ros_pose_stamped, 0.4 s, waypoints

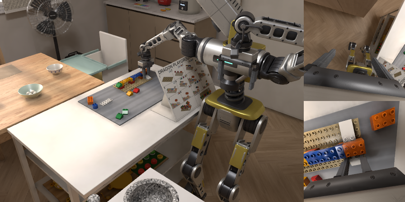R -127 -688 37, 0 0 -100, -100 1 0, 30. L 308 147 446, 0 0 -100, 0 -100 0, 110. Base. Camera 1193 533 924, -64 -57 -52, -66 75 -1
right_pose: {position: {x: -0.1274, y: -0.6879, z: 0.0369}, orientation: {x: 0.702, y: -0.712, z: -0.002, w: 0.001}}
right_gripper: {position: 0.0303}
left_pose: {position: {x: 0.3085, y: 0.1466, z: 0.4456}, orientation: {x: 1.000, y: 0.000, z: 0.000, w: 0.000}}
left_gripper: {position: 0.1100}
base: {forward: 0.0000, left: 0.0000, turn_left: 0.000}

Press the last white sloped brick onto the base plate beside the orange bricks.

right_pose: {position: {x: -0.1270, y: -0.6878, z: 0.0245}, orientation: {x: 0.704, y: -0.710, z: -0.001, w: 0.001}}
right_gripper: {position: 0.0000}
left_pose: {position: {x: 0.3077, y: 0.1473, z: 0.4452}, orientation: {x: 1.000, y: 0.000, z: 0.000, w: 0.001}}
base: {forward: 0.0006, left: 0.0001, turn_left: 0.001}
